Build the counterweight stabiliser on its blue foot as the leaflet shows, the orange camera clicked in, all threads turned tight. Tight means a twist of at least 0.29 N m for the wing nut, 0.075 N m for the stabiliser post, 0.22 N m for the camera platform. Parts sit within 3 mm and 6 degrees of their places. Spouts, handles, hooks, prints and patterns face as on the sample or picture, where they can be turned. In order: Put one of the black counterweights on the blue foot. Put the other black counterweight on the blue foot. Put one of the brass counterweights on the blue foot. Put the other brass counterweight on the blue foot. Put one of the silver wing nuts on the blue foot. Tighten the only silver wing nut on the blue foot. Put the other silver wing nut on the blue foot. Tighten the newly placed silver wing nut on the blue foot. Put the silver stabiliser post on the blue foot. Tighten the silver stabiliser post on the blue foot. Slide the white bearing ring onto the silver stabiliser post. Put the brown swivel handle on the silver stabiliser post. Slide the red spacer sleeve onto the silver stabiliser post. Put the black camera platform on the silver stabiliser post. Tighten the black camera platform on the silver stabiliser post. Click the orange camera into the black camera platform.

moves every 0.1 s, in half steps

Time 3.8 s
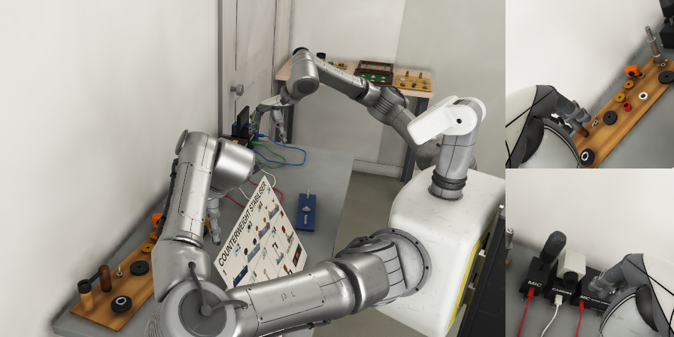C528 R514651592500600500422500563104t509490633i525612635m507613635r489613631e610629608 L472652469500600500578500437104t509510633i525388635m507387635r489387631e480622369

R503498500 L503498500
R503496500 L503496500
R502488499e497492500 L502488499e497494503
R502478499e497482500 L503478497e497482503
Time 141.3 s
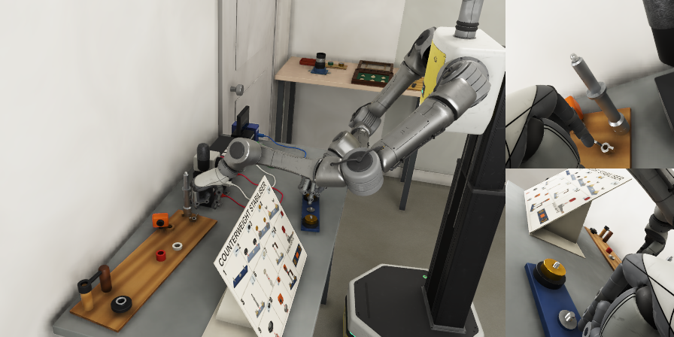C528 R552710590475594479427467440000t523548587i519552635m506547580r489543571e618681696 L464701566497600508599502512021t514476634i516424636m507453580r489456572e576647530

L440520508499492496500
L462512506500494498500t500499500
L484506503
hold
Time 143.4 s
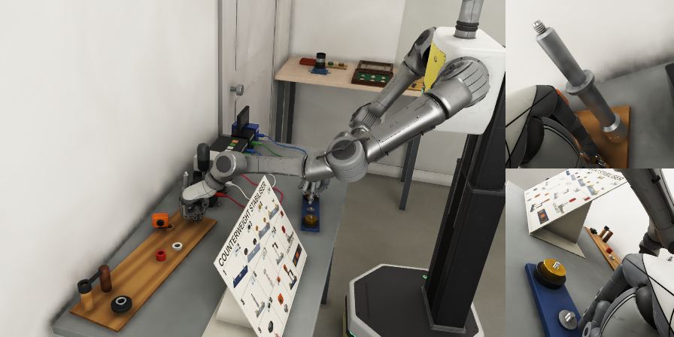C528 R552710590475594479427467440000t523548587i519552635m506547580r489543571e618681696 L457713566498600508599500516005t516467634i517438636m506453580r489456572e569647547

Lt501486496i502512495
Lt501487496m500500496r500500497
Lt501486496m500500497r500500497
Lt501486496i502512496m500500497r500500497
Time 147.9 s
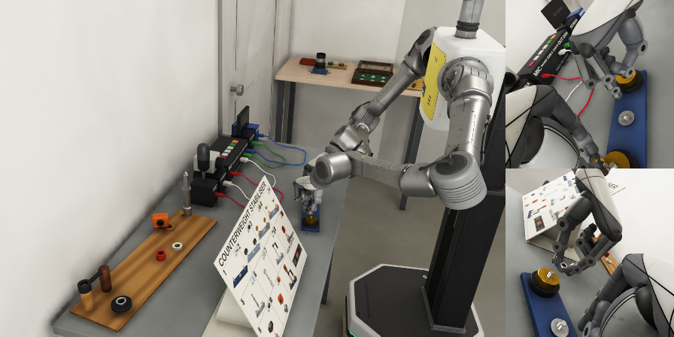C528 R554702591475594479427467440000t523548587i519552635m506547580r489543571e616680697 L547702566500600500549500413003t516465634i517438635m507452568r489454560e617626483

R519490507e499500506
R512534498e512508496
R505548495e515512492
R501534496e511508492
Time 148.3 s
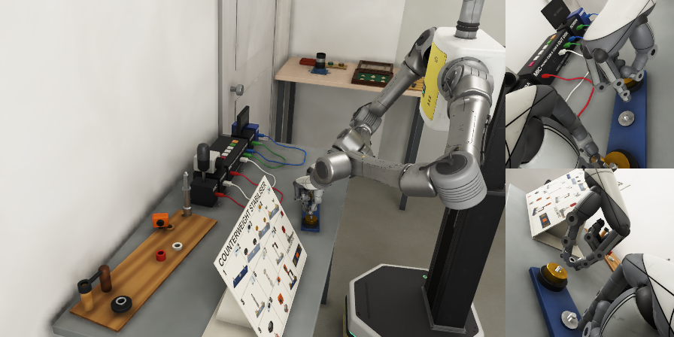C528 R555708590475595479427467440000t523548587i519552635m506547580r489543571e618681698 L547702566500600500549500413003t516465634i517438635m507452568r489454560e617626483

R502516500
R502504502
hold
hold
R502500502
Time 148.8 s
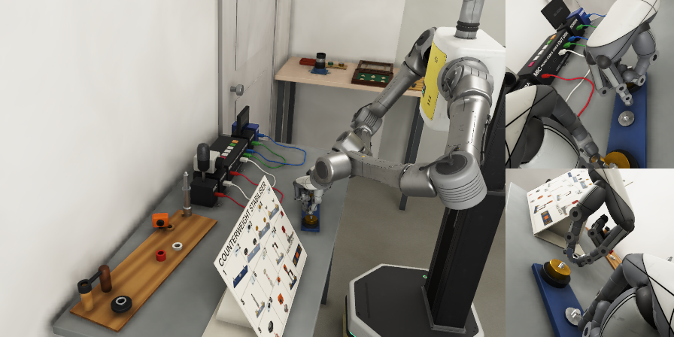C528 R555709590475594479427467440000t523548587i519552635m506547580r489543571e619682698 L547701566500600500549500413003t516465634i517438635m507452568r489454560e617626483

R502506500
R500514500
R500522502
R503528504
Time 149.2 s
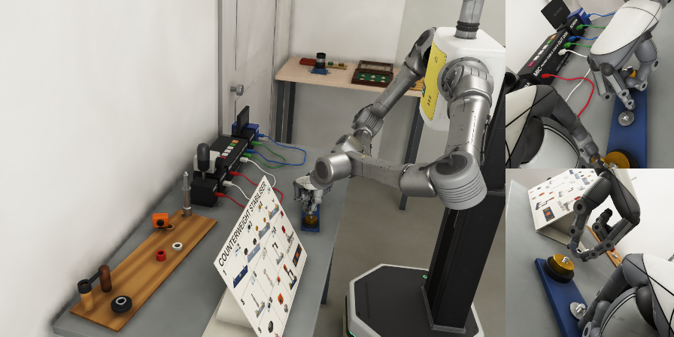C528 R555712590475594479427467440000t523548587i519551634m506547580r489543571e620682697 L547701566500600500549500413003t516465634i517438635m507452568r489454560e617626483

R505528503
R505532507
R507532507
R505532507
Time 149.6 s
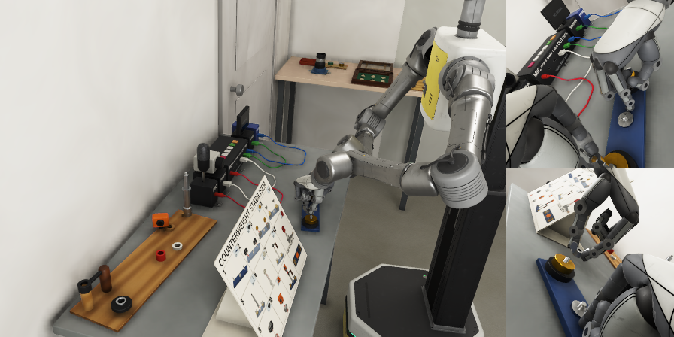C528 R556713591473594477428465441000t523548587i518556636m506547580r489543571e622683698 L547701566499600500549500413003t516465634i517438635m507452568r489454560e617626483

R505530505
R503530506i501494498
Ri501493498
hold
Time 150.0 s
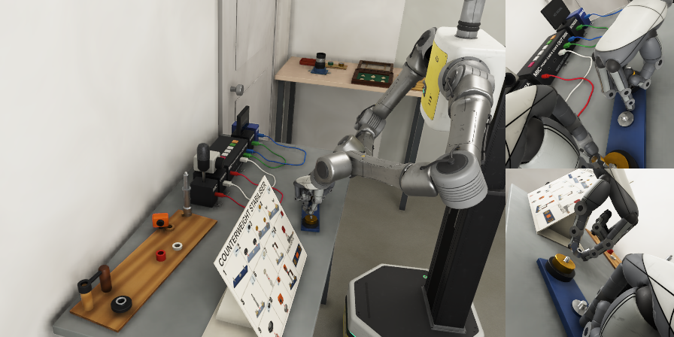C528 R557713591473593477428465441000t523548587i518558636m506547580r489543571e623684698 L547701566499600500549500413003t516465634i517438635m507452568r489454560e617626483

L500498500500500498500
Ri502490497 L504500499501500496500
Ri502490497 L508500499503500493500
R501528504i502489496 L510500498505500491500
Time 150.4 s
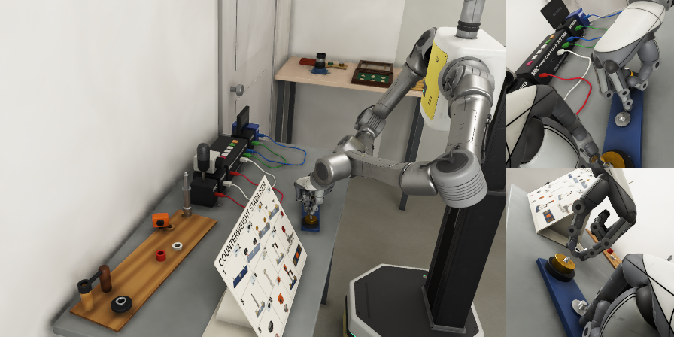C528 R556713591473593477428465441000t523548587i518557636m506547580r489543571e623684698 L548702566502600501549500413003t516465634i517438635m507452568r489454560e616625483

Ri502488496 L510500498505500491500
R503528504i502487495 L508502499503500491500
R503528504i502488496 L506506499
Ri502487495 L502508500
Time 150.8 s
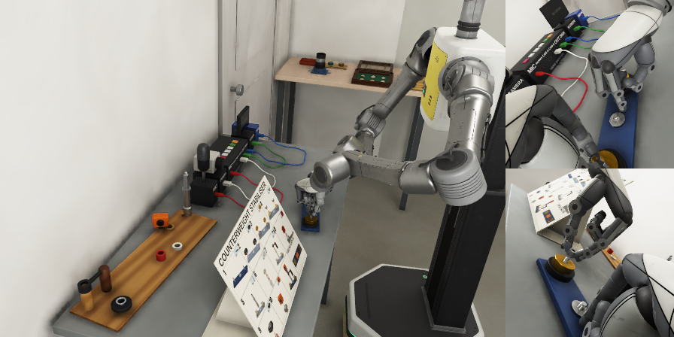C528 R556713591473594477428465441000t523548587i518557636m506547580r489543571e623684698 L550703565508600503549499413003t516465634i517438635m507452568r489454560e616624483

L502510500
Ri503485494 L502512500
Ri503483494
Ri503481493 L500504500
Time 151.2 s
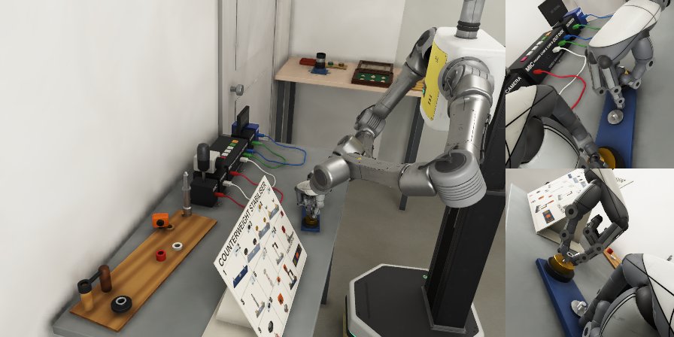C528 R556713591473594477428465441000t523548587i518556636m506547580r489543571e623684698 L550705565508600503549499413003t516464634i517438636m507452568r489454560e616625483

Ri503482493
R505526503
hold
hold
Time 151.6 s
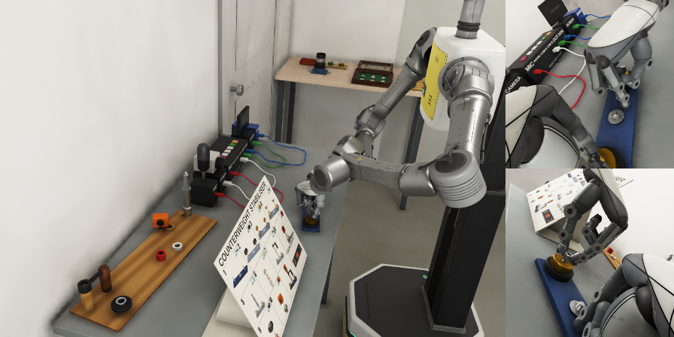C528 R556713591474594477427465441000t522547587i524550634m506547580r489543571e622684698 L550705565508600503549499413003t516465634i517438636m507452568r489454560e616625483

Ri497487494 L500500502500514500500
Ri497488495 L500500502500530500500
Ri499488494 L498500500500536500500
Ri501490495 L498500500500538500500
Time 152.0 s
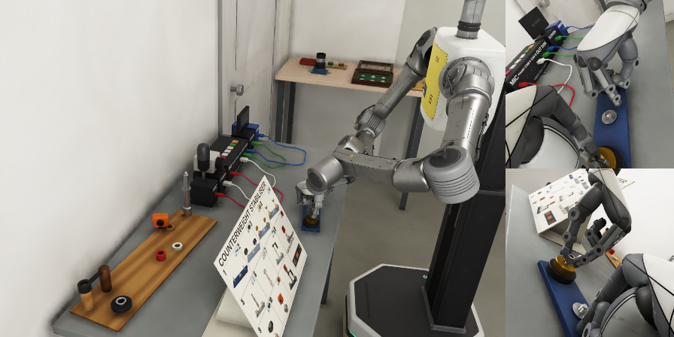C528 R557712590474594477428465440000t522547587i519547633m506547580r489543571e622684698 L550705565508600502531500405003t516464634i517437636m507452568r489454560e612623484

L500500500500538500500
Ri501493497 L500500500500536498500
Ri500495498 L500500500500522498500
hold
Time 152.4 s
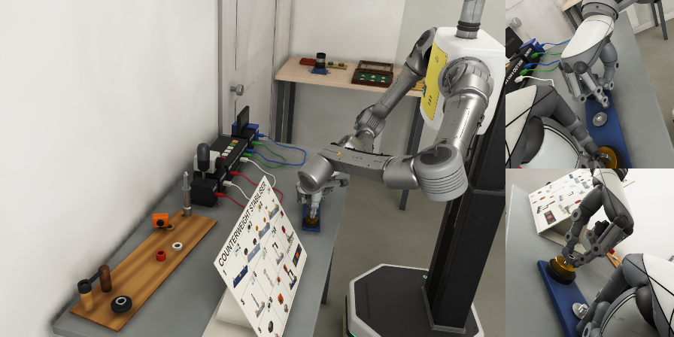C528 R557712590474594477428465440000t522547587i519547633m506547580r489543571e622684698 L550705565509600501512500401002t516463634i517437636m507452568r489454560e607623487

Ri501494497
R497528509 L500500500498502500500
Ri500494497
Ri499496498
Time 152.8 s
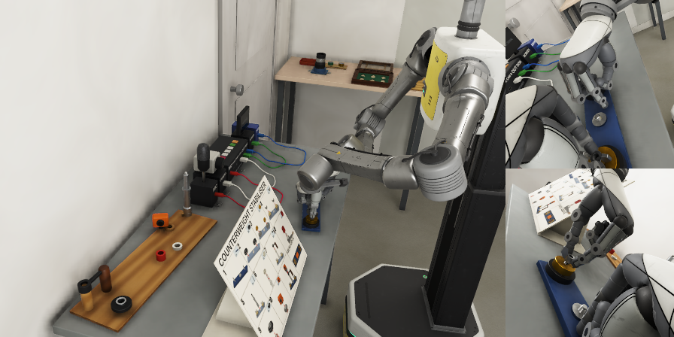C528 R557712590474594477428465440000t523548587i519547633m506547580r489543571e622683698 L550705566508600501511500401002t516463634i517437636m507452568r489454560e607623487

R499528508 L502500498500500500500t501492498i502510497
Lt500497499i500503499
Ri499497499 Lt500501500i499500500
Ri499498499 L500500498i500500499
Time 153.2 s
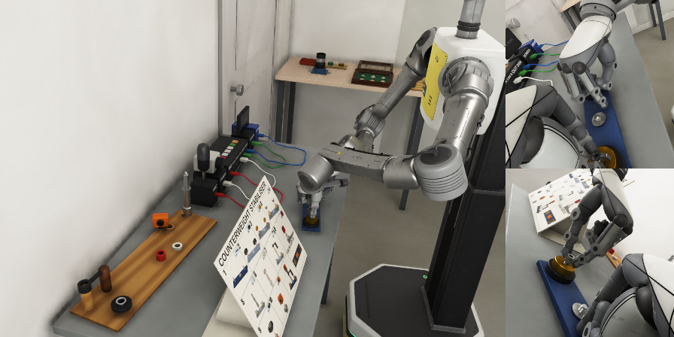C528 R557712591474594477427466440000t523548587i519547633m506547580r489543571e622683698 L550705565508600501511500401004t516464634i517435636m507452568r489454560e607623487

Ri498500500 L499498496498500502500t500501500
Ri497501500 L501494494499500506500t500502500i500500499
Ri497502500 L504492489500500510500t500503500i500499500
Ri497500500 L504490489500500510500t499507500i500495499m500501503r500501503
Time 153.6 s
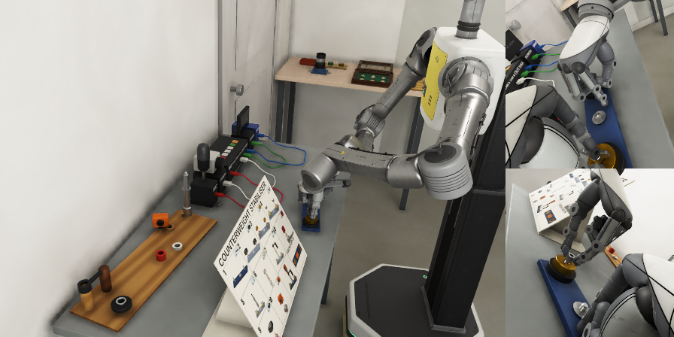C528 R557713591474594477427466440000t522547587i519548633m506547580r489543571e622683698 L550704564503600500511500401010t516466634i516429637m507452568r489454560e609622486

Ri496503501 L506490489497500509500t499510500i500492498m500503505r500501506
Ri496503501 L513492492499500506500t498511500i500491498m500501508r500501507
L521498494t499507500i500492499m500500507r500501506
L523500492t500502500i500498500m500499506r500501505
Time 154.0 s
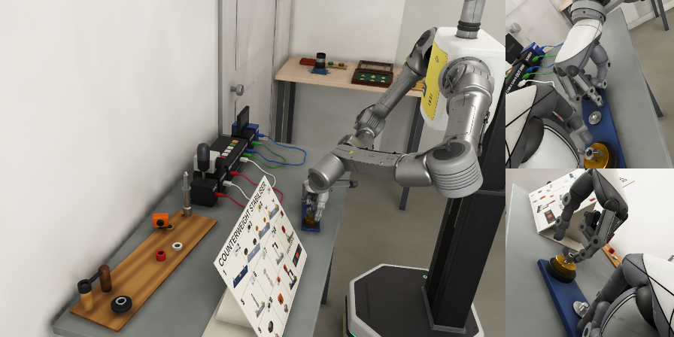C528 R557712591474594477428466440000t522547587i519550634m506547580r489543571e622683698 L553703562500600500511500401025t514477634i516419634m507453577r489456568e612619483

L519500483i500502501r500501504
Ri496503500 L511500478m500500502
L504500475
L494498475
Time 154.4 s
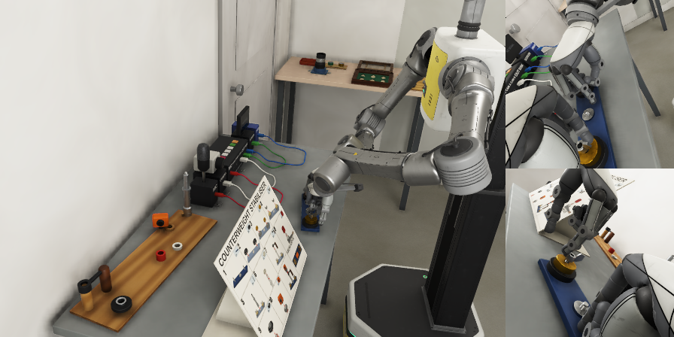C528 R557713591474594477428466440000t522547587i519550634m506547580r489543571e622683698 L555703557500600500511500401024t514477634i516419636m507453580r489456571e615616481

Ri496502500 L488500476
L481500481i500504500
Ri496502500 L474500490i500505499
L471500499
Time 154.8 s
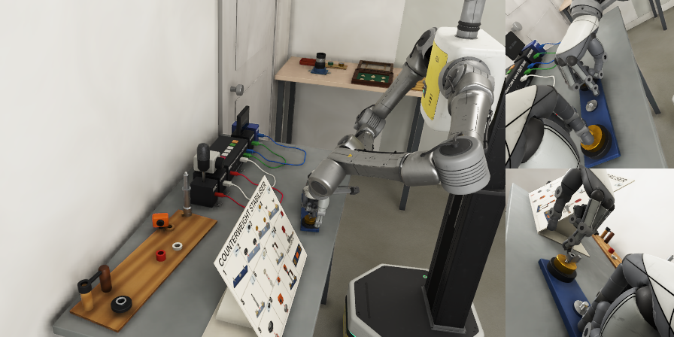C528 R557713591474594477428466440000t522547587i519551634m506547580r489543571e622683698 L551703554500600500511500401022t514477634i517422635m507453580r489456571e615615482

Ri496502500 L473500506
Ri496503500 L476500516i499501500
L481500521i498499500
Ri496503500 L488500528i498497501
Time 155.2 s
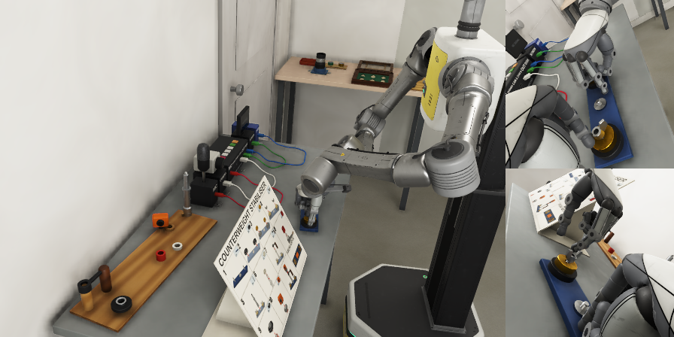C528 R557713591474594477428465440000t522547587i519551634m506547580r489543571e622683698 L547703556500600500511500401020t514476634i517427634m507453580r489456571e611619484

Ri496503500 L499500531i498495501
Ri496503500 L509500529i499494501
L516500526i499492501
Ri496504500 L524502520i499491501
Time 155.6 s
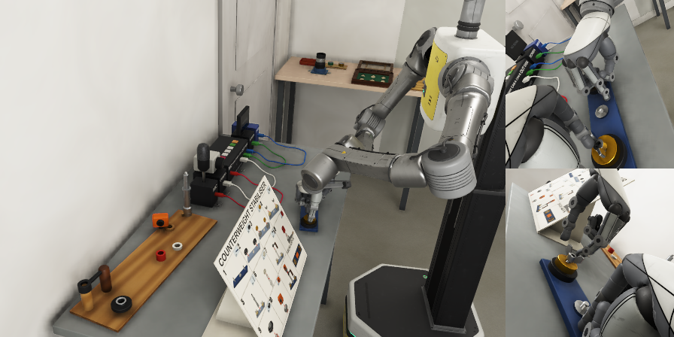C528 R557713591474594477428465440000t522548587i519551634m506547580r489543571e622684698 L548702561500600500511500401020t514476634i516426635m507453580r489456571e610620485

L529502516i499490501
Ri495505500 L531502505
Ri495505501 L532500495
Ri495506501 L526500484i501501500
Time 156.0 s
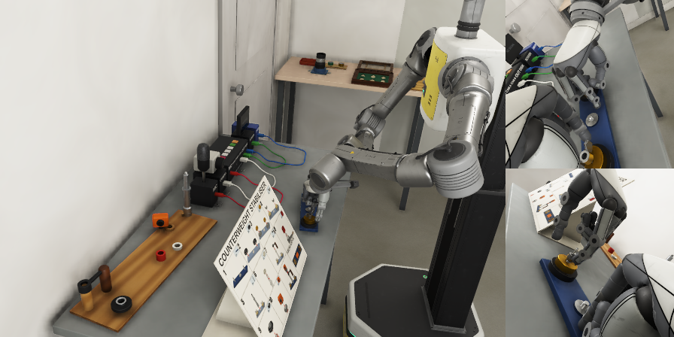C528 R557713591474594477428465440000t523548587i518553635m506547580r489543571e622684698 L554703562500600500511500401026t514476634i515415636m507453580r489456571e613619483

L517500477i501504500
R499524504i495505500 L506500475i502506500
Ri495505500 L498500474i501507500
R499526504i495505500 L490500475i501508500
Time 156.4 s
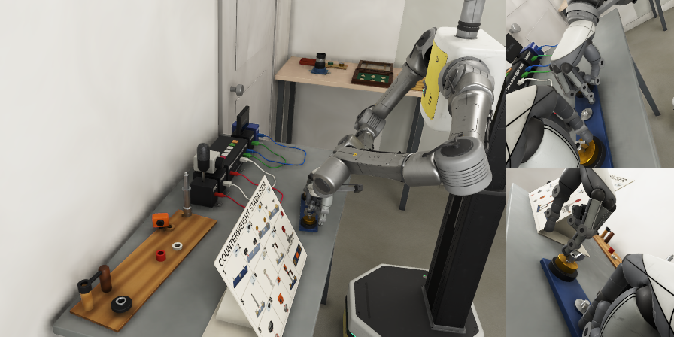C528 R557713591474594477428465440000t523548587i518554635m506547580r489543571e622684698 L555703556500600500511500401025t514477634i516418636m507453580r489456571e616616481

Ri495505500 L484500478i501508499
Ri495505500 L478500487i500507499
L475500494i500505499
Ri495504500 L482500499
